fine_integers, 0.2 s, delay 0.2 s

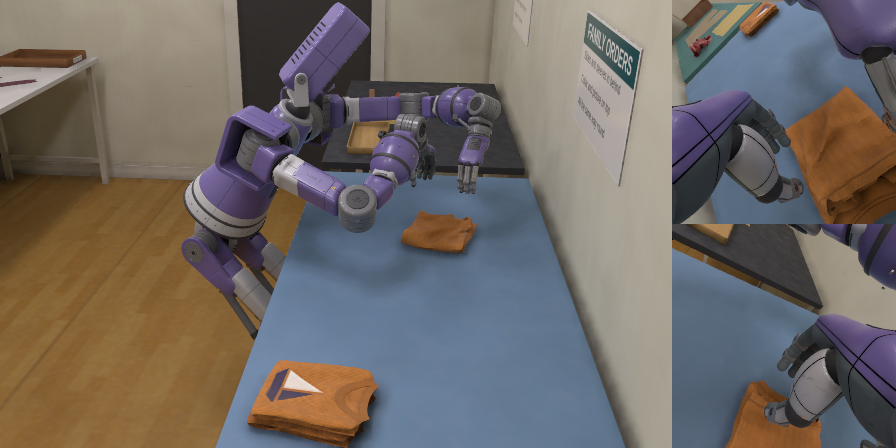R 432 118 956, -1 7 -100, 13 99 7, 40, tips 15 19 124, 21 74 126, 4 75 125, -13 75 122. L 573 119 956, 0 7 -100, 4 100 7, 40, tips 15 -19 124, 21 -74 125, 4 -75 125, -13 -76 122. Base. Camera 913 -1797 1720, -33 85 -42, 93 36 0
43205,11755,95647,-1960,-31198,-1128,4010,1523,1934,12419,2096,7433,12560,372,7456,12525,-1277,7503,12154,57289,11916,95596,-551,-31373,-1047,4004,1479,-1934,12437,2086,-7416,12522,377,-7459,12506,-1286,-7575,12203,0,0,0

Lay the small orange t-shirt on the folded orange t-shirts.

42983,10679,95484,-4448,-30810,-1170,4039,1538,1921,12419,2092,7419,12557,366,7508,12532,-1282,7562,12150,57914,11050,95339,-1075,-31433,-1141,4036,1492,-1952,12437,2087,-7431,12522,374,-7452,12510,-1288,-7556,12200,-6,-23,1
